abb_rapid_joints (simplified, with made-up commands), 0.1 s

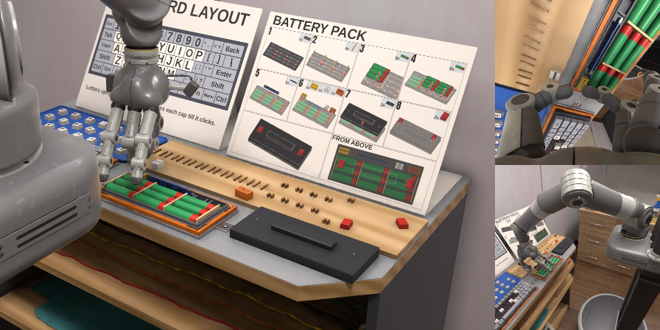R joints -56 64 -46 92 35 65 131, 567 236 47, -11 -4 -99, -92 -37 12, 13, tips 0 -20 158, 30 116 164, 0 17 160, -30 114 165. Torso joints 829. Base. Camera -289 -550 589, 76 49 -43, 55 -83 2
MoveAbsJ [-56.4,64.0,-45.6,92.1,34.9,64.9,130.7], v10, fine, tool0;
g_MoveTo 13.5;
Set_thumb [0.0,-19.7,157.7];
Set_index [30.3,116.3,163.6];
Set_middle [0.0,17.1,159.6];
Set_ring [-30.3,114.4,164.9];
Set_torso [828.8];
Set_base [0.0,0.0,0.0];

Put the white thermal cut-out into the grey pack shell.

MoveAbsJ [-54.0,62.5,-41.5,90.6,30.2,60.3,114.7], v200, fine, tool0;
g_MoveTo 13.2;
Set_thumb [0.0,-20.1,157.7];
Set_index [30.3,124.3,157.6];
Set_middle [0.0,16.5,160.0];
Set_ring [-30.3,124.4,156.9];
Set_base [0.2,0.0,0.0];
